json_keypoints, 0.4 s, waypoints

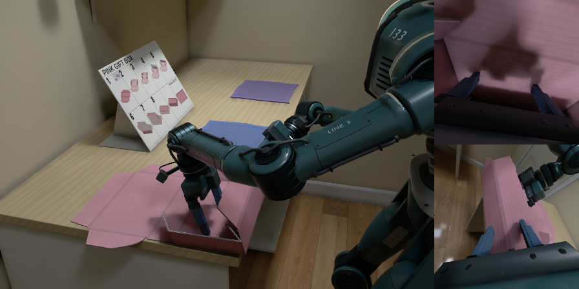R 393 -7 882, 51 69 -51, 72 -1 69, 54. L 485 142 817, -30 1 -95, -2 -100 0, 110. Base. Camera 221 987 1441, 25 -86 -44, -96 -27 -2
{"right": {"points": [332.8, -90.7, 943.7, 366.8, -6.8, 856.6, 420.1, -7.9, 907.7]}, "left": {"points": [521.4, 140.9, 931.5, 483.4, 76.9, 817.2, 486.5, 206.7, 817.1]}, "base": [0.0, 0.0, 0.000]}

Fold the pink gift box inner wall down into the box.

{"right": {"points": [351.5, -81.3, 951.7, 369.6, -4.8, 854.9, 428.0, -5.2, 889.2]}, "left": {"points": [520.3, 142.6, 920.2, 480.9, 78.8, 806.2, 484.9, 208.7, 806.2]}}
